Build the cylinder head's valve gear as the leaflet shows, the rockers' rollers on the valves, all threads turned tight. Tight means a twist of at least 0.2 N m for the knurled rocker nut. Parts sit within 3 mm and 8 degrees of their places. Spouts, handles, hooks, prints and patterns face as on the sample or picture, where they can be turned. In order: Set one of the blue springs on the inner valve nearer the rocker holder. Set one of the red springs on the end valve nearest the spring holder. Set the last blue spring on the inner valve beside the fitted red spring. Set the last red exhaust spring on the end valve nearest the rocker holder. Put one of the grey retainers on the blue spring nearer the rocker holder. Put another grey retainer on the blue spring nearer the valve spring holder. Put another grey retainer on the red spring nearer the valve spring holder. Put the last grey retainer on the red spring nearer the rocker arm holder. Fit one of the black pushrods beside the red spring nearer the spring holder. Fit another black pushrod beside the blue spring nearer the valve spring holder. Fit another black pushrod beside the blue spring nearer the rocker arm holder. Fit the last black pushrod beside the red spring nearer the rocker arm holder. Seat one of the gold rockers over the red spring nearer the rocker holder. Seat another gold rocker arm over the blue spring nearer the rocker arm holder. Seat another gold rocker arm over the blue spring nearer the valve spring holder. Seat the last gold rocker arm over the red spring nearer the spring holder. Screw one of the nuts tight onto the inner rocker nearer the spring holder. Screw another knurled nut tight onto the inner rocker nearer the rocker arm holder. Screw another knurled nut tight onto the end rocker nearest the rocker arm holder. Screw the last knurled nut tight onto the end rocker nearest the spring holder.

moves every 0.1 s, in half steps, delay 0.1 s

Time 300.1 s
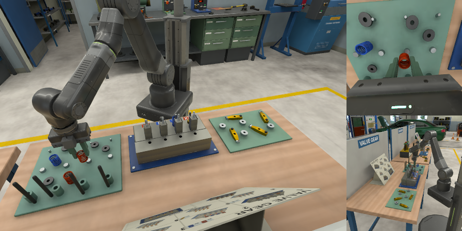C539 R420626353500600500596500527029e463513414

R596432545
R597434547
R597432547502502499500
R597432547
R597434547
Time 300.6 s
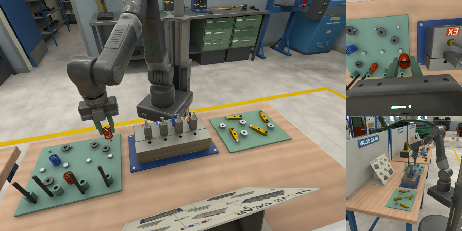C539 R445608364500600500597500526029e479501436

R594438544499502498500
R587446543
R574476536
R560510529
R542532520
